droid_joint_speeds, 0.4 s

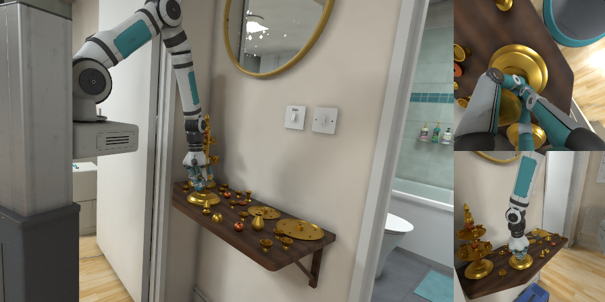R joints 11 38 122 -19 19 -60, 482 -109 55, 1 -11 -99, 38 92 -10, 12, tips 0 -26 142, -4 -13 146, -1 -3 146, -11 -6 147, -21 -14 141. Torso joints 732. Base. Camera -397 -694 384, 87 46 -16, 48 -87 9

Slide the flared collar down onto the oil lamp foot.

[0.00, 0.00, 0.00, 0.00, 0.00, 0.00, 0.92, 0.000, -0.012, 0.003, 0.058, -0.058, 0.046, 0.044, 0.050, 0.039, -0.074, 0.044, 0.046, -0.017, -0.001, 0.005, 0.000, 0.000, 0.000, 0.000]
